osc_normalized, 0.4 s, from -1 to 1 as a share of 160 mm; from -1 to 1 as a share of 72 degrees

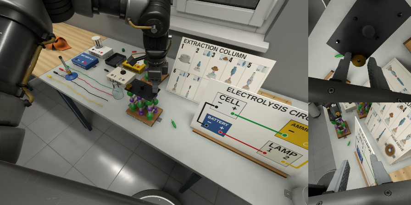R 417 -328 369, 39 67 -64, 86 -50 0, 41. L 538 104 191, 0 0 -100, 99 14 0, 33. Base. Head 13 50. Camera 125 17 593, 62 14 -77, 22 -98 0

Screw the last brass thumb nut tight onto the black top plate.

[0.000, 0.000, 0.000, 0.000, 0.000, 0.000, 0.26, 0.002, -0.002, 0.001, 0.001, -0.001, 0.641, 0.40, 0.000, 0.000, 0.000, 0.000, 0.000]
